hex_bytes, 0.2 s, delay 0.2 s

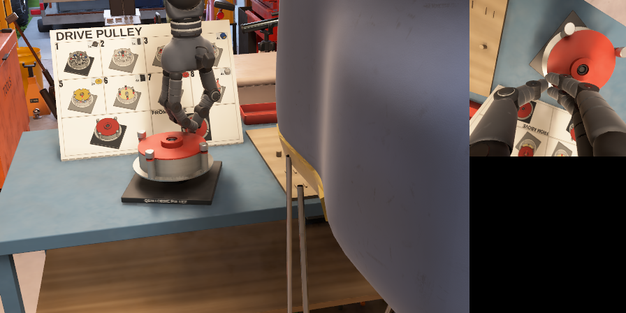R -97 416 1092, 1 100 0, -84 1 -54, 0, tips 0 -10 175, 15 6 176, -15 10 178. Camera 534, -1 42 91, 100 2 0

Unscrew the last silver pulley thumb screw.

7FE7E37FD80D7FB32AFFF8008117F78007E57F68007F27FF
